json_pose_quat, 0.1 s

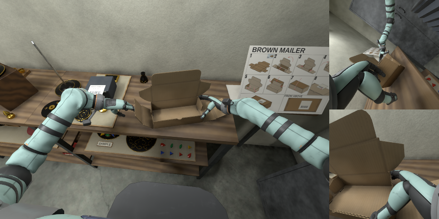R 511 -101 50, -20 81 -55, 98 13 -16, 81, tips 14 -26 94, 20 109 92, 4 107 101. L 435 203 75, 19 -36 -91, -19 90 -40, 32, tips 13 -9 104, 13 -70 105, 5 -37 63. Base. Head 6 50. Camera 100 9 579, 59 7 -80, 10 -99 -1
{"right": {"position": [0.511, -0.101, 0.050], "rotation": [0.399, -0.609, -0.637, -0.252], "gripper": 0.081, "thumb": [0.014, -0.026, 0.094], "index": [0.020, 0.109, 0.092], "middle": [0.004, 0.107, 0.101]}, "left": {"position": [0.435, 0.203, 0.075], "rotation": [0.076, -0.114, 0.971, -0.195], "gripper": 0.032, "thumb": [0.013, -0.009, 0.104], "index": [0.013, -0.070, 0.105], "middle": [0.005, -0.037, 0.063]}, "base": [0.000, 0.000, 0.000], "head": [0.105, 0.872]}

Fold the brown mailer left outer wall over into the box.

{"right": {"position": [0.509, -0.100, 0.045], "rotation": [0.396, -0.605, -0.640, -0.258], "thumb": [0.008, -0.021, 0.096], "index": [0.020, 0.107, 0.094], "middle": [0.003, 0.107, 0.101]}, "left": {"position": [0.441, 0.176, 0.083], "rotation": [0.081, -0.112, 0.959, -0.248], "thumb": [0.013, -0.008, 0.104]}}
